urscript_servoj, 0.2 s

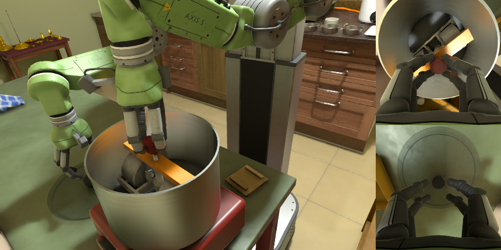R joints 0 19 25 50 142 115 149, 585 -193 81, 0 0 -100, 99 -11 0, 34, tips 18 -25 147, 18 25 146, -18 25 146, -18 -25 146. L joints -12 12 56 50 110 160 164, 564 93 266, 0 0 -100, -75 -66 0, 13, tips 18 15 145, 18 -14 146, -18 -15 146, -18 15 145. Torso joints 821. Base. Camera 801 393 535, -63 -56 -54, -61 78 -10
servoj([-0.0081, 0.3288, 0.4312, 0.8715, 2.4813, 1.9991, 2.5946]) # right
rq_move(187) # right
set_thumb([0.018, -0.025, 0.147]) # right
set_index([0.018, 0.025, 0.146]) # right
set_middle([-0.018, 0.025, 0.146]) # right
set_ring([-0.018, -0.025, 0.146]) # right
servoj([-0.2130, 0.2065, 0.9699, 0.8693, 1.9174, 2.7855, 2.8540]) # left
rq_move(229) # left
set_thumb([0.018, 0.015, 0.145]) # left
set_index([0.018, -0.014, 0.146]) # left
set_middle([-0.018, -0.015, 0.146]) # left
set_ring([-0.018, 0.015, 0.145]) # left
set_torso([0.821])
set_base([0.000, 0.000, 0.0000])

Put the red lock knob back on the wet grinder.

rq_move(186) # right
set_thumb([0.018, -0.025, 0.146]) # right
servoj([-0.2122, 0.2072, 0.9655, 0.8721, 1.9195, 2.7835, 2.8551]) # left
rq_move(255) # left
set_thumb([0.018, 0.009, 0.143]) # left
set_index([0.019, -0.006, 0.143]) # left
set_middle([-0.017, -0.006, 0.142]) # left
set_ring([-0.017, 0.005, 0.142]) # left
set_base([0.000, 0.000, -0.0001])
